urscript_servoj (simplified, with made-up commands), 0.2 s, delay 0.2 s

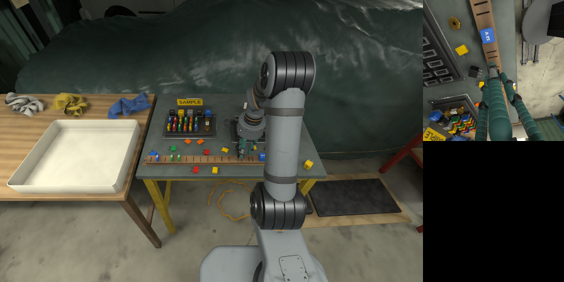R joints -6 6 29 117 -6 38 47, 558 29 68, 4 4 -100, -86 -51 -5, 33. Torso joints 783. Base. Head 0 49. Camera 18 169 755, 66 0 -75, 0 -100 0
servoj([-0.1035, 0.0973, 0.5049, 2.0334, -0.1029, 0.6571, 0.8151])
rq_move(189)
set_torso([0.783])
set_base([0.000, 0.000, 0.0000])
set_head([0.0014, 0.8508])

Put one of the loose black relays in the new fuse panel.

servoj([-0.0882, 0.0776, 0.6055, 1.6953, -0.1869, 0.8447, 0.7965])
rq_move(208)
set_base([0.000, 0.000, -0.0001])
